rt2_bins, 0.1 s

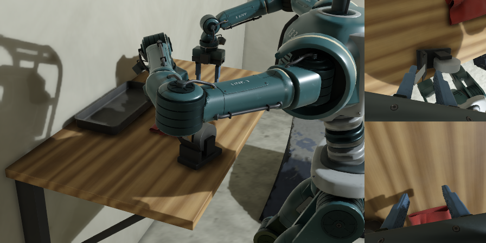R 468 -344 61, -1 1 -100, -100 1 1, 60. L 383 163 156, -11 -29 -95, -47 -83 31, 32. Base. Camera -41 1168 683, 33 -83 -45, -92 -38 2

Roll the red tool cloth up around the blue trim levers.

0 128 128 128 128 128 128 116 124 137 129 125 132 141 181 128 128 128
